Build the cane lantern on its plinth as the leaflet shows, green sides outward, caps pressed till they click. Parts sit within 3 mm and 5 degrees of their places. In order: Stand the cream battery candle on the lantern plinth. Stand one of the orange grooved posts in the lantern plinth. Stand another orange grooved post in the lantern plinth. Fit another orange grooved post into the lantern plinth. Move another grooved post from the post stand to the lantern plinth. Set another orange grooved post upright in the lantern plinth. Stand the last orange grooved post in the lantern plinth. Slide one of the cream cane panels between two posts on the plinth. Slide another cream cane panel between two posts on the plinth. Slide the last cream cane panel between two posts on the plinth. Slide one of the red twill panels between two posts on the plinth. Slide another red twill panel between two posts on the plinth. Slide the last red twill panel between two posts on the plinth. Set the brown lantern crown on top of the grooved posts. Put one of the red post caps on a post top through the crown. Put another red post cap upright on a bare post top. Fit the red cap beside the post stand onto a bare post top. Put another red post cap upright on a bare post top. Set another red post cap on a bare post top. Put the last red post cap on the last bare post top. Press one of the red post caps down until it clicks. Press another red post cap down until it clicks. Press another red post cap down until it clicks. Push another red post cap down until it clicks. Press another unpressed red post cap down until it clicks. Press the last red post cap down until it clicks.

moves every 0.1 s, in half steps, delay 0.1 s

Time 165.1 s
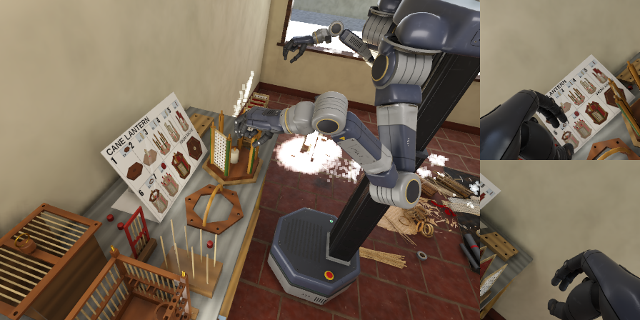C541 R569602567464593504408464511019t515530624i524564626m507564625r490540566l478539559e685596547 L512602392469593520581537454031t515476624i524430626m506430625r490460566l479461559e612611364

R508500503e479490533
Re480494530
hold
hold
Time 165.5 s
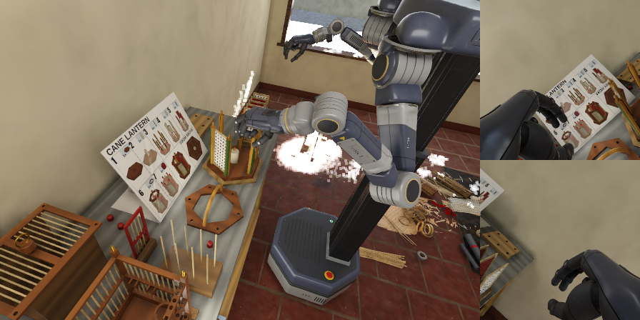C541 R569601567464593505407464510019t515530624i524564626m507564625r490540566l478539559e685595547 L512602392469593520581537454031t515476624i524430626m506430625r490460566l479461559e612611364

hold
hold
R507506506
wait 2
L507502506t500499500i500501500
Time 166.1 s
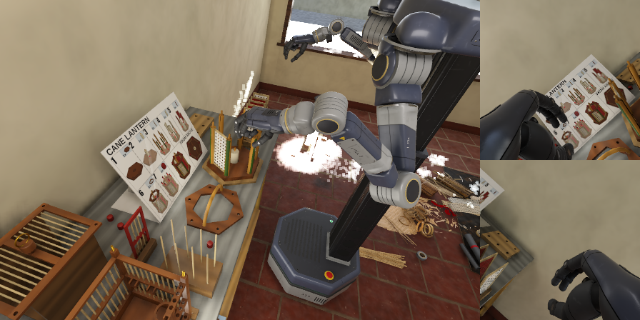C541 R570601568465593505407464510019t515530624i524564626m507564625r490540566l478539559e685595547 L512602392469593520581537454031t515476624i524430626m506430625r490460566l479461559e612611364

L510506528499504498500t500495500i500506500m500504500e471510508
L514510553499508498500e459524531
L517514582497512499500t500495500i500506500m500505500e455532552
R507506506 L520516604497514497500t500496500i500504500m500505500e453532563
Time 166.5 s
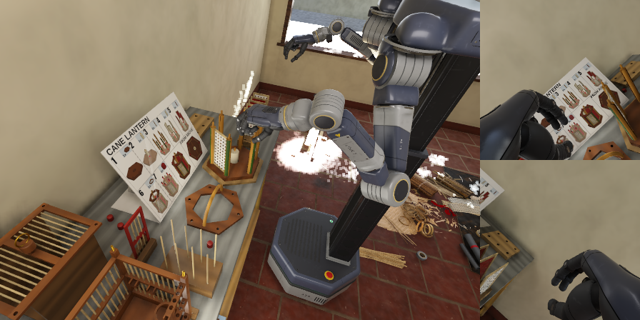C541 R570601567465593505407464510019t515530624i524564626m507564625r490540566l478539559e685595547 L514603402471593520579535450021t515471624i524436626m506434625r490460566l479461559e607617373

L524520618496520495500t500499500i500501500m501500500e457522551
L526522624496524495500t500495499i500503499m500502499r500500499e462506518
L527522625495528493500t500498500i500501500m500502500r499500500
L526522624493532494500t500497499i500503499r500500499
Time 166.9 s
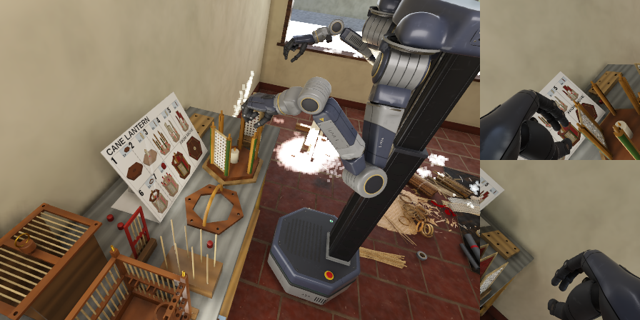C541 R570602568465593505407464510019t515530624i524564626m507564625r490540566l478539559e685595547 L519608429479595522570530436014t515467624i524439625m506437625r490460566l479461559e601621382

L525522624491536495500t500494498i499504499m500503499r500500498l500500498
L523522627491540495500t500501500i500499500m500501500r500500501l500500501
L522522630491544493500r500500501e389458480
L522522630491546493500m500499501l500500501e381450496
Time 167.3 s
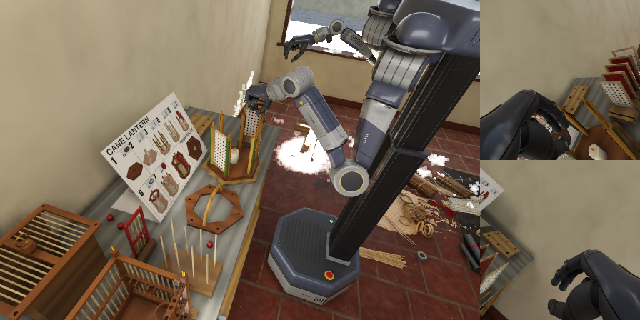C541 R570602568465593505407464510019t515530624i524564626m507564625r490540566l478539559e685595547 L523612456490598519549522416012t515466624i523440625m506439625r490460566l479461559e582615378

L522520628490548496500
L523520627488548498500
R508504503 L524518629488546498500
L522518630490544498500
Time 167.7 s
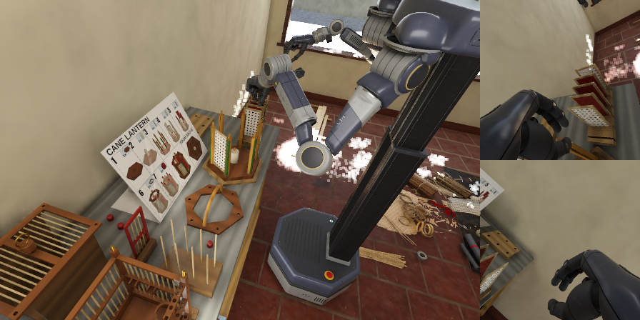C541 R570602568465593505407464510019t515530624i524564626m507564625r490540566l478539559e685595547 L528617483498599512517512402014t515468624i524439625m506439625r490460566l479461559e558604389

L522518630491540499500e428446587
L523518627492536501500e443448596
L523520627494532502500e461452603
L522518628496528502500
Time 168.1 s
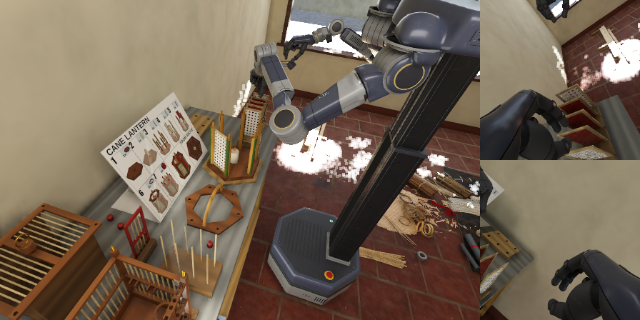C541 R570602568465593505407464510019t515530624i524564626m507564625r490540566l478539559e685595547 L532621507501600505491505401014t515468624i524439625m506439625r490460566l479461559e546595406

L521518626496524502500
L521518621496520502500
L519518605498516501500
L516518584500510500500
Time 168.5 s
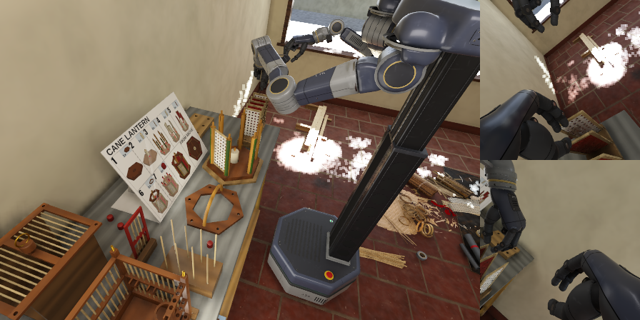C541 R570602568465593505407464510019t515530624i524564626m507564625r490540566l478539559e685595547 L537626536501600500472500404014t515468624i524439625m506439625r490460566l479461559e547583439

L509522551501506502500
L502524521
L500514504
hold
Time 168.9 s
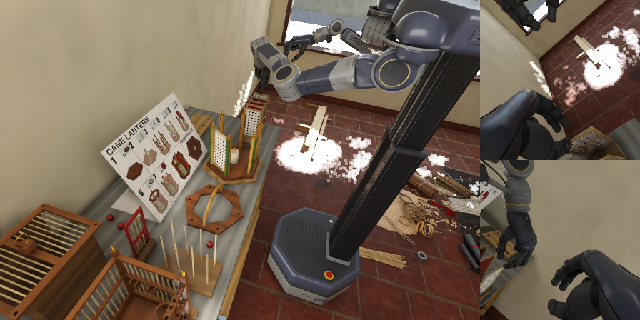C541 R569602567465593505407464510019t515530624i524564626m507564625r490540566l478539559e685595547 L538630543500600500469500405014t515468624i524439625m506439625r490460566l479461559e550582447

L502500499
hold
L504504500
L503520501
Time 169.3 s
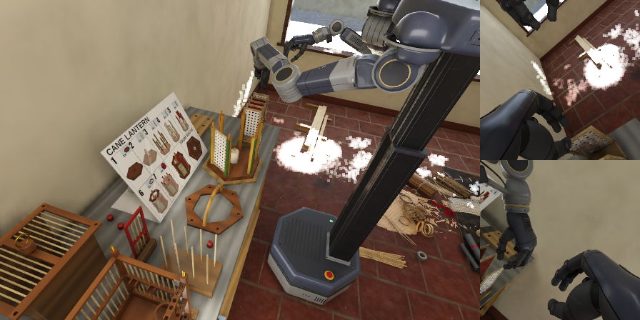C541 R570602568465593505407464510019t515530624i524564626m507564625r490540566l478539559e685595547 L538630543500600500469500405014t515468624i524439625m506439625r490460566l479461559e550582446

L503536501t500497500i500503500m500504500
L504542500t500496500i500504500m500505500
L504540500i500505500m500505500
L504532500t500497500i500505500m500505500
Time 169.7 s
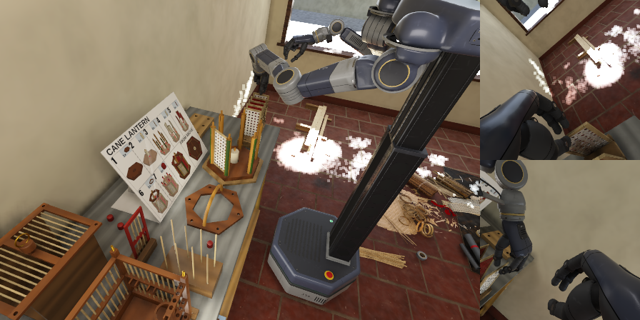C541 R570602568465593505407464510019t515530624i524564626m507564625r490540566l478539559e685595547 L538639543500600500469500405007t515465624i524442625m506443625r490460566l479461559e553585447

L506522498t500497500i500505500m500505500
L506510498t500497500i500505500m500505500
L504504498t500501500i500502500m500501499
Lt500496498i499501499m500502498r500500499
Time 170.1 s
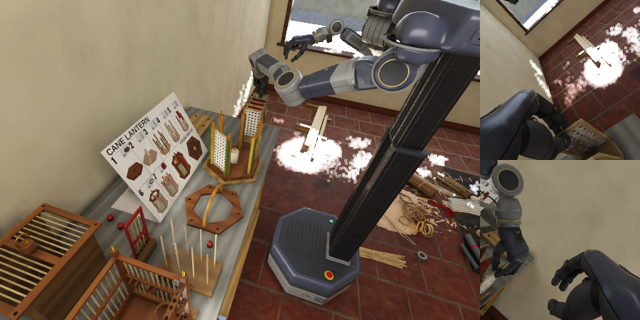C541 R570602567465593505407464509019t515530624i524564626m507564625r490540566l478539559e685595547 L538641543500600500469500405002t515464625i524447626m506447626r490460566l479461559e553586447

Lt501491497i499502498m500503498r500500497l501500497
hold
Lr500500497
Li499503499r500500497l500500498
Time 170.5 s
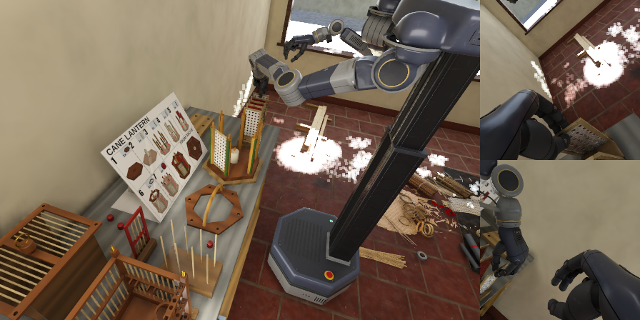C541 R570602568465593505407464510019t515530624i524564626m507564625r490540566l478539559e685595547 L538642543500600500469500405000t515462624i523446625m507447625r490460563l479461557e553586447

Ll500500498
L504498498r500500497l500499498e491492495
L504482498
L504464498i500503499m499504498r500499497l500499498
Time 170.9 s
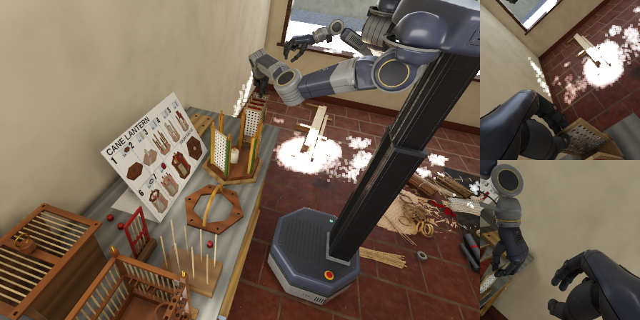C541 R570602568465593505407464510019t515530624i524564626m507564625r490540566l478539559e685595547 L538640543500600500469500405000t515462624i523446625m507447625r490460560l479460554e552585447

L504450500
L504436500500498500500
L504412500500494500500r500499498l500499498
L504392498500492500500e471456488
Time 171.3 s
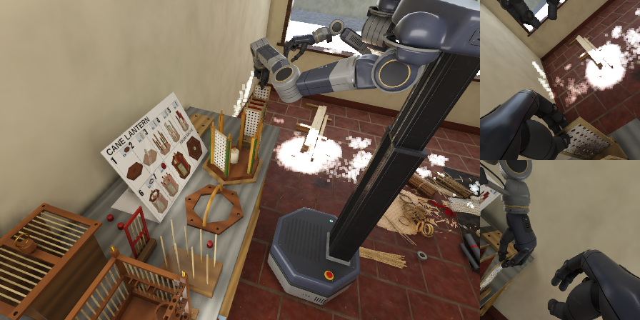C541 R570602568465593505407464510019t515530624i524564626m507564625r490540566l478539559e685595547 L538626543500600501471501404000t515462624i524446625m506447625r490459557l478459552e549580446

L504376500500488500500e470446491
L503372497500486500500r499498499e473446488
L497376482502484499500e472454479
L485384465502480499500e467456462
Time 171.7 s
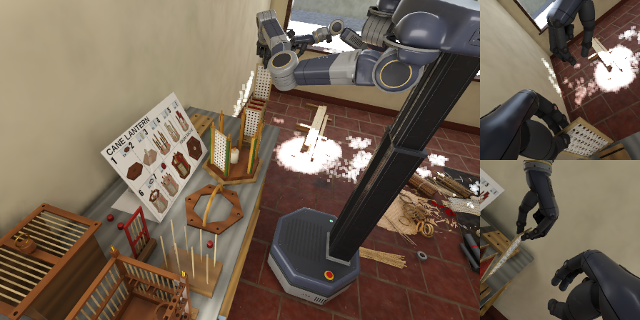C541 R570602568465593505407464510019t515530624i524564626m507564625r490540566l478539559e685595547 L538601542500600502480502402000t515462624i524446625m506447625r490458556l478458551e545571445

L470404439502476499500
L457428414503476501500
L447456396501476502500
L442480390500476500500
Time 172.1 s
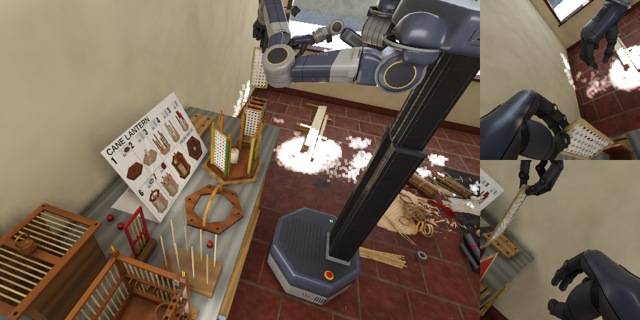C541 R569602567465593505407464509019t515530624i524564626m507564625r490540566l478539559e685595547 L528581524498600504500504400000t515462624i524446625m506447625r490457556l478458551e536565429

L442494388502478499500e484526390
L443502387500480500500e492526388
L443504387500482500500e502530397
L443504392500486500500e509530405
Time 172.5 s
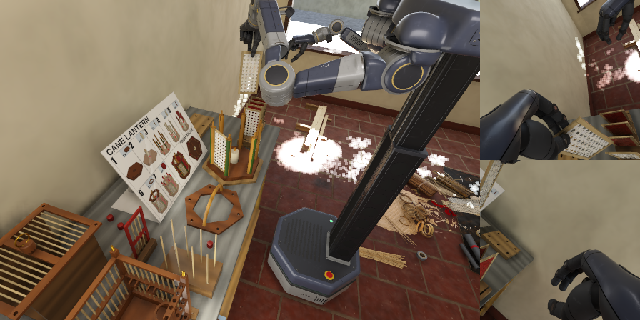C541 R570602567465593505407464509019t515530624i524564626m507564625r490540566l478539559e685595547 L514580498498600506516506401000t515462624i524446625m506447625r490457556l478458551e534570407

L448506403500490500500e513524418
L458510416498492501500
L472514444
L487518469
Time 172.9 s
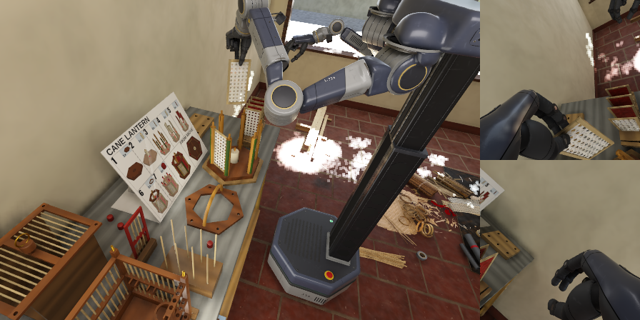C541 R570602567465593505407464510019t515530624i524564626m507564625r490540566l478539559e685595547 L504582480497600506522507403000t515462624i524446625m506447625r490457556l478458551e537574394

L497514488
L502506499
hold
hold
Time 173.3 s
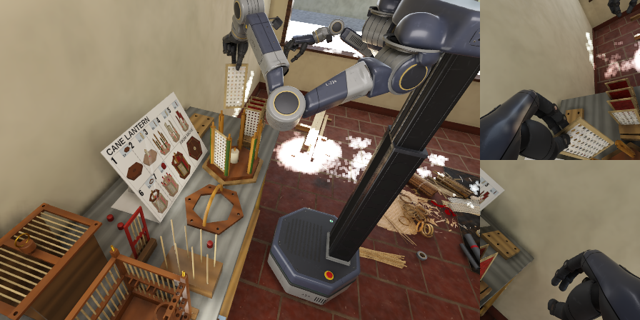C541 R570602568465593505407464510019t515530624i524564626m507564625r490540566l478539559e685595547 L503584478497600506522506403000t515462624i524446625m506447625r490457556l478458551e537575393

hold
hold
L506500504
L507502506t500493498
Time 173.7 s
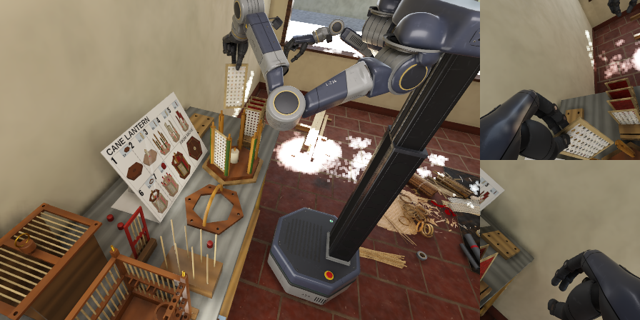C541 R570602567465593505407464510019t515530624i524564626m507564625r490540566l478539559e685595547 L503584478497600506522506403000t515462624i524446625m506447625r490457556l478458551e537575393

L507502506
hold
hold
L504500500500504500500
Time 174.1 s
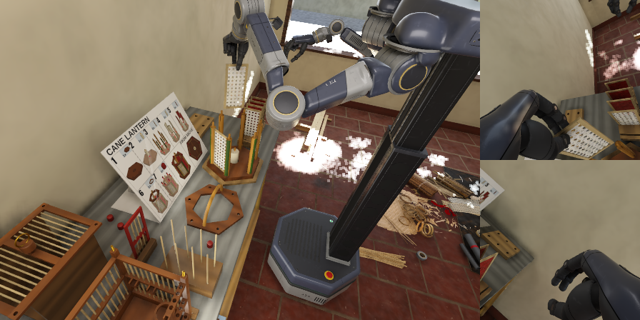C541 R570602568465593505407464510019t515530624i524564626m507564625r490540566l478539559e685595547 L503584479497600505521506403000t515462624i524446625m506447625r490457556l478458551e537575393

L502500499500506500500
L502504499500504500500
L503508501
L505514502
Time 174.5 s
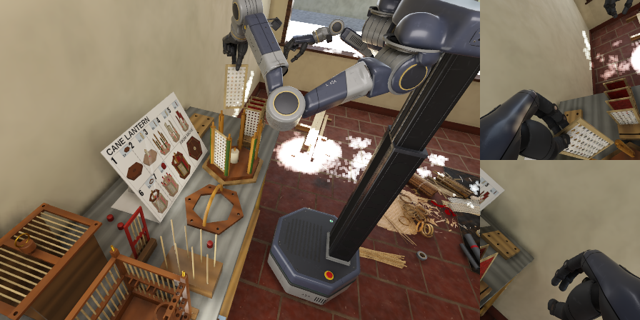C541 R570602567465593505407464510019t515530624i524564626m507564625r490540566l478539559e685595547 L503585478497600506518506402000t515462624i524446625m506447625r490457556l478458551e537576393

L505518502
L505518502
L503518503
L503516503
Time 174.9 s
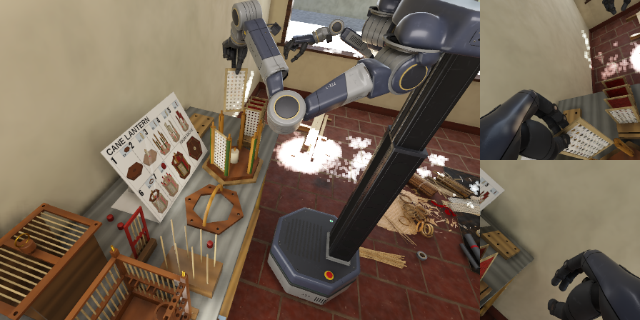C541 R570602568465593505407464510019t515530624i524564626m507564625r490540566l478539559e685595547 L503588478497600506519506402000t515462624i524446625m506447625r490457556l478458551e538578392

L505512502
L505506502
hold
hold
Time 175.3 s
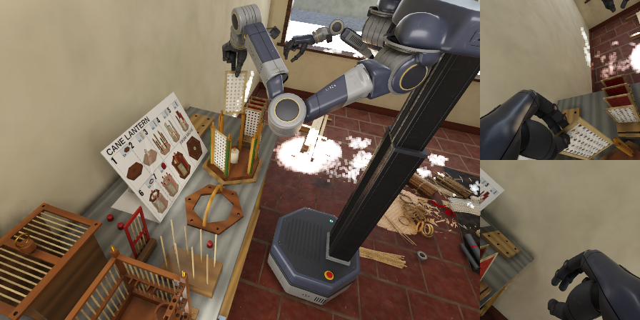C541 R570602568465593505407464510019t515530624i524564626m507564625r490540566l478539559e685595547 L503590478497600506519506402000t515462624i524446625m506447625r490457556l478458551e539579392

L504502500
hold
L504504500
L504504500
L505506502
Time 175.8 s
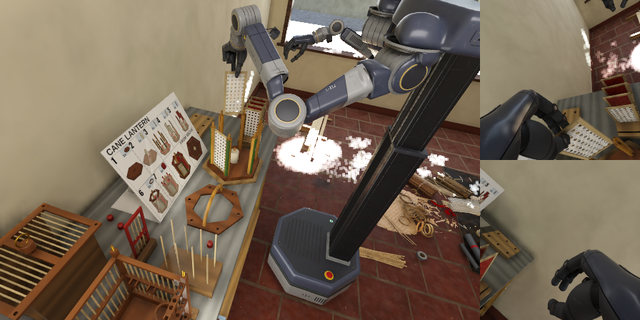C541 R570602568465593505407464510019t515530624i524564626m507564625r490540566l478539559e685595547 L503591478497600506519506402000t515462624i524446625m506447625r490457556l478458551e539580392

L505508502
hold
hold
hold
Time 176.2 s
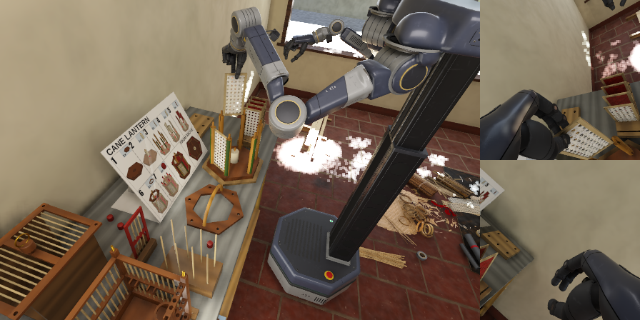C541 R570602568465593505407464510019t515530624i524564626m507564625r490540566l478539559e685595547 L503592478497600506519506402000t515462624i524446625m506447625r490457556l478458551e540581392

L504526505
L504554505497502499500e514526492
L505572502e519534490
L505580502e525540492
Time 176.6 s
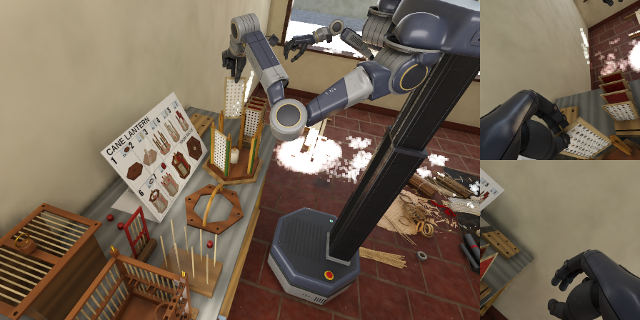C541 R570602568465593505407464510019t515530624i524564626m507564625r490540566l478539559e685595547 L503600478498600505518505402000t515462624i524446625m506447625r490457556l478458551e542585391

L505582502e528542495
L505582502e527540497
L505584502e528538499
L503582503e526534500
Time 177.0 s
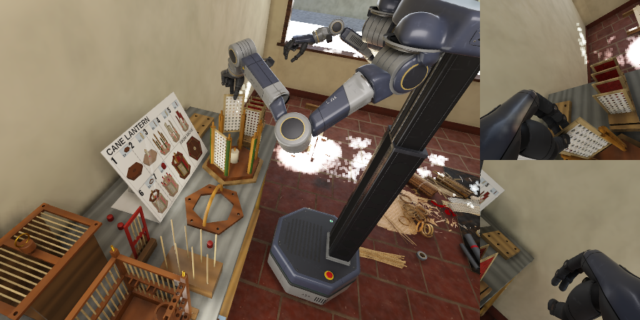C541 R570602567465593505407464509019t515530624i524564626m507564625r490540566l478539559e685595547 L503615478498600505518505402000t515462624i524446625m506447625r490457556l478458551e547592390

L503576503t500493498m500503499e522528501
L504566500
L504548500
L505530502t500495498i499502499m500502499
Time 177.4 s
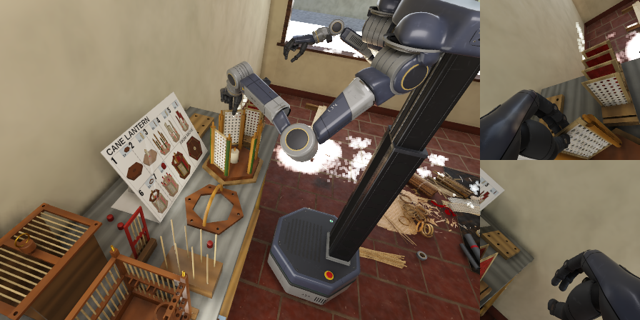C541 R570602568465593505407464510019t515530624i524564626m507564625r490540566l478539559e685595547 L503633478498600505518505402000t515462624i524446625m506447625r490457556l478458551e553600390

L505516502t500498500i500501500m500501500
Lt500501500i500499500m500499500
L505502502t500502500i500498500m500498500
Lt500503500i500496500m500496500
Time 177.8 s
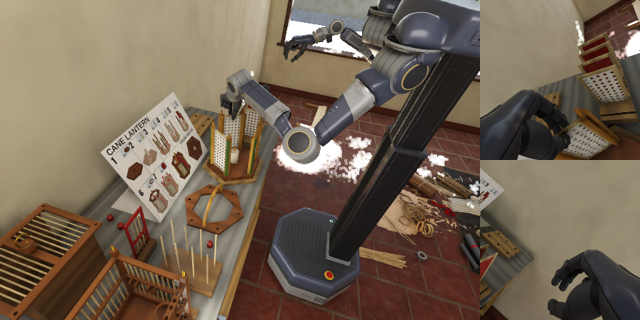C541 R570602568465593505407464510019t515530624i524564626m507564625r490540566l478539559e685595547 L503636478498600505518505402002t515463624i524445625m506446626r490457556l478458551e554601391

Lt500504500i500495500m500495500
Lt500505500i500493500m500492500r500502504l501502502
Lr500501504l501503503
Lr500502507l501502506
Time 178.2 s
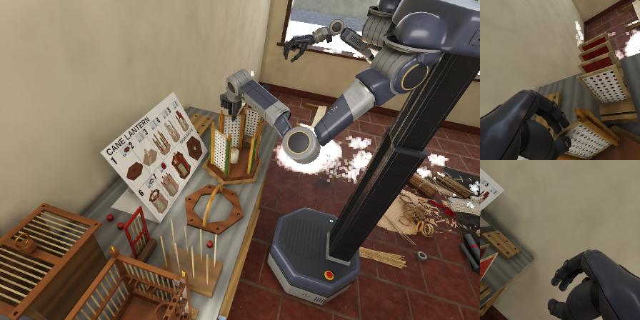C541 R570602568465593505407464510019t515530624i524564626m507564625r490540566l478539559e685595547 L503636478498600505518505402014t515468624i524439625m506439625r490458558l478460552e554601391

Lr500500504
L504498500r500500503l500500503
L504480500r500500502l500500502
L508460503500502500500r500500502l500500502
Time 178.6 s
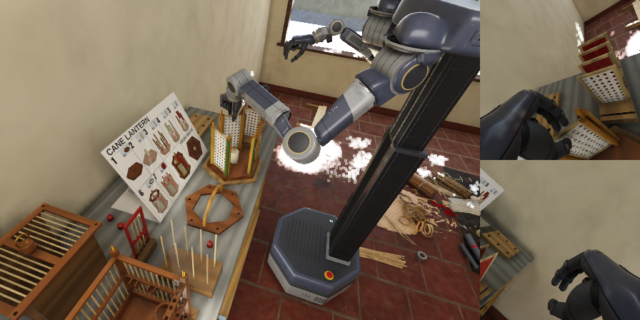C541 R570602568465593505407464510019t515530624i524564626m507564625r490540566l478539559e685595547 L503636478498600505518505402017t515469624i524437625m506437626r490459563l479461557e554601391

L517446514500504500500
L530440529498510501500t500499500i500502500m500502499r500501502
L551452552496526500500t500497499i500501500r500501501e462462529
L568470573495540498500t500499500i500501500m500502500e461462547
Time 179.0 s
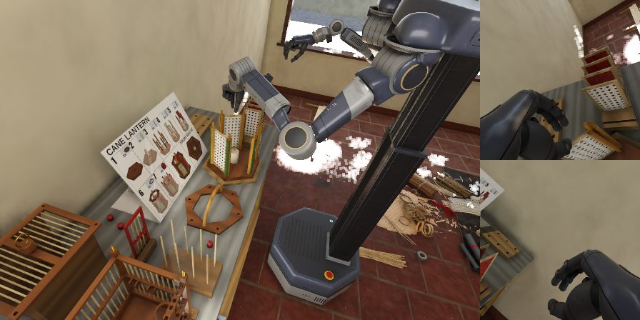C541 R570602567465593505407464510019t515530624i524564626m507564625r490540566l478539559e685595547 L507624482498600505512505401016t515469624i524438625m506438625r490460566l478461559e548595394

L574496582495548498500t500497500m500501500
L572518578496548500500t501494499i499503499m500503499r500500497l501499498
L562530563496536500500t500500501i500501500m500500501r500500501l501500500
L546534548496522500500m500499501r500500501
